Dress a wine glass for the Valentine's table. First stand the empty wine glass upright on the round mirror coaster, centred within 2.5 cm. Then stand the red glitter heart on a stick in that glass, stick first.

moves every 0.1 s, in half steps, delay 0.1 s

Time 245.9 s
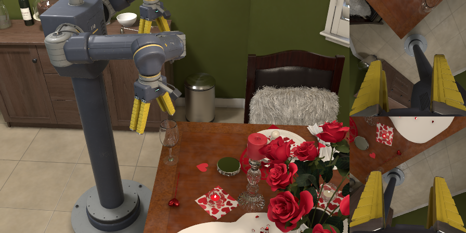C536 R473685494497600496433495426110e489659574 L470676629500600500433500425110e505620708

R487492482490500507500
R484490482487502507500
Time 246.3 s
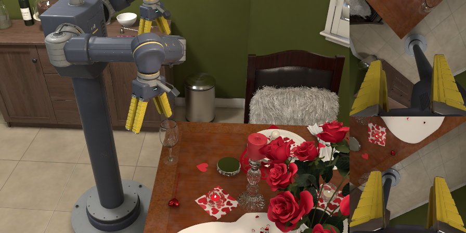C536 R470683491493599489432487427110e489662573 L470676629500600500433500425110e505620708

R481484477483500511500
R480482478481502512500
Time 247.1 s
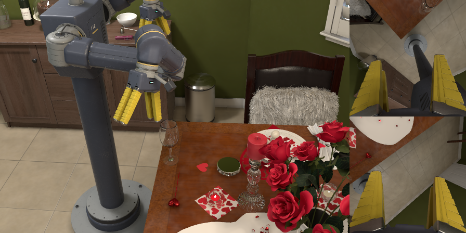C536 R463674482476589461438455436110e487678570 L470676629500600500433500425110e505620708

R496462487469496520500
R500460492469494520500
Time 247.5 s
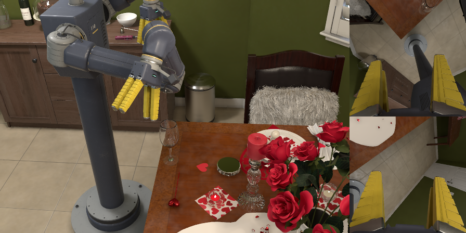C536 R462665479465572440449431448110e484692567 L470676629500600500433500425110e505620708

R520456504465490524500
R528456510464488523500
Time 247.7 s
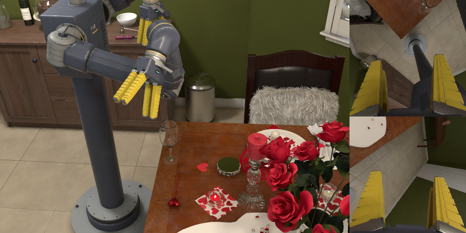C536 R463661479461564433454424454110e483695566 L470676629500600500433500425110e505620708

R536458513461488520500
R545462513460486513500
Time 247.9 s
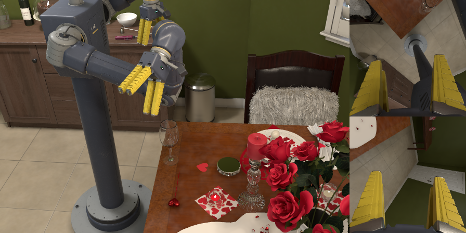C536 R466657480460551424463415462110e481702565 L470676629500600500433500425110e505620708

R550468513457482504500
R558474512458476490500e450564451
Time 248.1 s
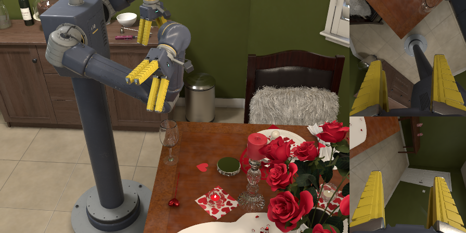C536 R470652481461538416469409474110e478709563 L470676629500600500433500425110e505620708

R561482507461470476500e443556435
R559490502469464463500e441544427
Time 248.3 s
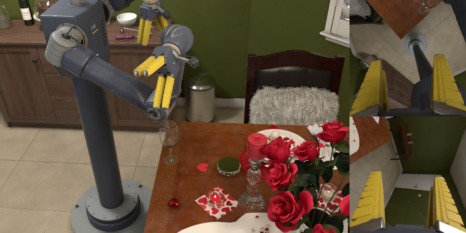C536 R478649483472522407467406488110e470718556 L470676629500600500433500425110e505620708

R557498502479462457500e441532424
R555502506488460454500e439520423
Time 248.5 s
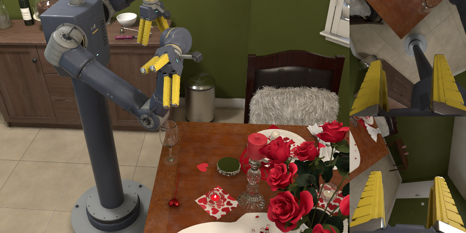C536 R484648483487515402455411492110e464721548 L470676629500600500433500425110e505620708

R555508512495456456500e437514420
R553514519500454459500e433508418
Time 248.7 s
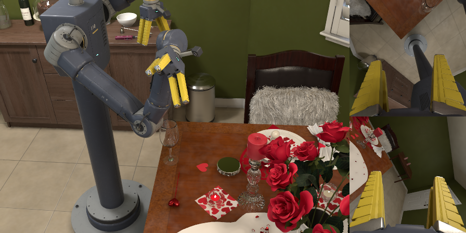C536 R488648484498512401446417490110e461722544 L470676629500600500433500425110e505620708

R548520526506456465500e428502416
R538528530508460476500e424498418
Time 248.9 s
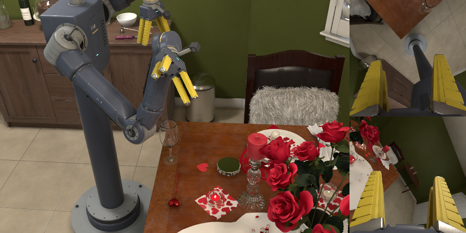C536 R494650486516511402436425482110e454724536 L470676629500600500433500425110e505620708

R526534525503466489500e417498422
R509534513493476504500e410498423
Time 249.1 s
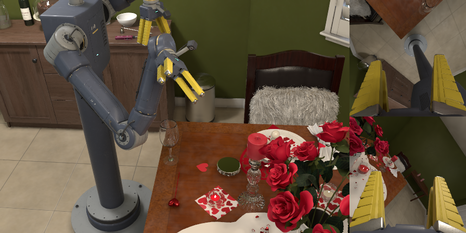C536 R499653489530510405433432471110e446724528 L470676629500600500433500425110e505620708

R489526494477490519500e401496425
R469506472452504533500
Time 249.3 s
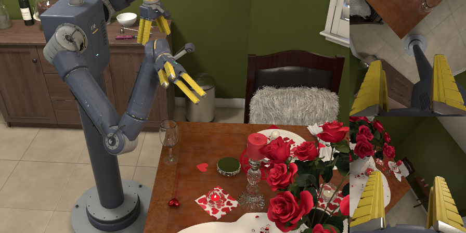C536 R500656491538508408436431467110e437724520 L470676629500600500433500425110e505620708

R459480462432516544500e396496441
R460460469422524551500e408496454
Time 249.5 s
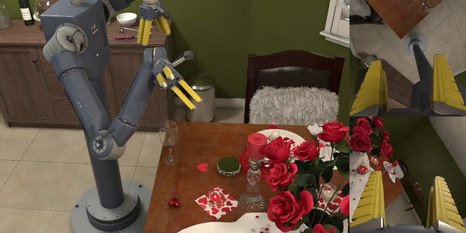C536 R497658489537498407444420480110e426723513 L470676629500600500433500425110e505620708

R468450486416530553500e421494464
R477448505414532555500e425492469
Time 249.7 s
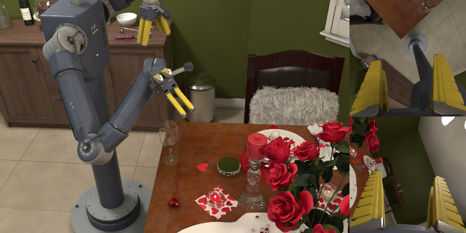C536 R493654485532478408460409508110e417723508 L470676629500600500433500426110e505620708

R492454524413532556500e429488470
R504466540414532557500e430484472
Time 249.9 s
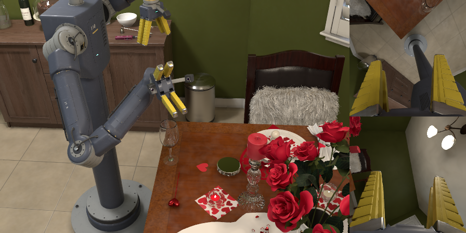C536 R491649485528457414481410539110e409722505 L470676629500600500433500425110e505620708

R518482555413532559500e430480475
R527496568410530559500e430476475
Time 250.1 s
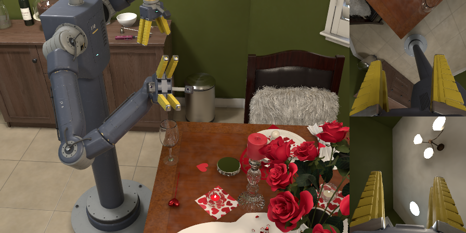C536 R491644490531435431511431571110e399720501 L470676629500600500433500425110e505620708

R538516577406530560500e433472475
R543538582401532558500e436466475
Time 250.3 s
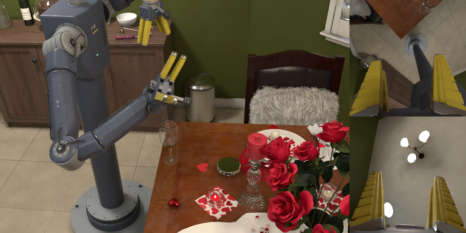C536 R494644496538425445527453584110e396719500 L470676629500600500433500425110e505620708

R547562587392536556500e439458475
R547580587385538552500e444452475
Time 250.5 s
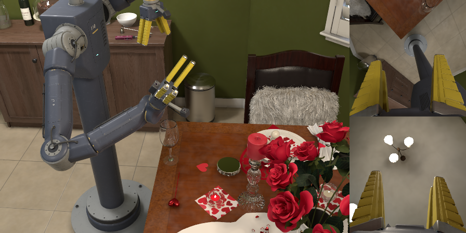C536 R498648504550420467544491589110e389716498 L470676629500600500433500425110e505620708

R539588575384540542500e454450477
R527582559390536528500e465452480
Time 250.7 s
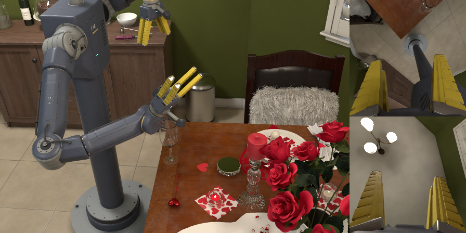C536 R503656514562422492553535577110e384712495 L470676629500600500433500425110e505620708

R518572543397532516500e477456483
R513562532406528507500e485462487
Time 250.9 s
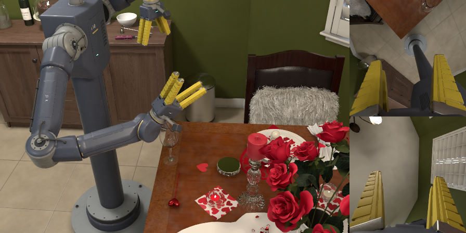C536 R506665520571431512557567548110e380707494 L470676629500600500433500425110e505620708

R513558523411524503500e489464488
R513560518412522502500e492464488
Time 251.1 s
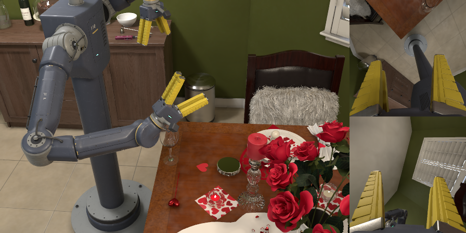C536 R508672524575440527558580517110e378704492 L470676629500600500433500425110e505620708

R514568509409520502500e492462488
R517580504406522508500e489458488
